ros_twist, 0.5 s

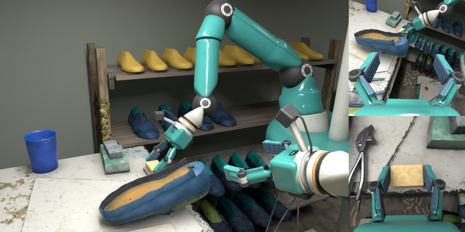R 585 -182 36, 70 0 -72, 0 -100 0, 59. L 520 158 198, 16 -95 -26, -96 -21 20, 96. Camera 851 573 453, -38 -87 -31, -92 40 0

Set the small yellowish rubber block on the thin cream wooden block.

right_twist: {linear: {x: 0.001, y: 0.000, z: 0.000}, angular: {x: 0.00, y: 0.00, z: 0.00}}
right_gripper: {position: 0.080}
left_twist: {linear: {x: 0.000, y: 0.000, z: 0.000}, angular: {x: 0.00, y: 0.00, z: 0.00}}
left_gripper: {position: 0.096}
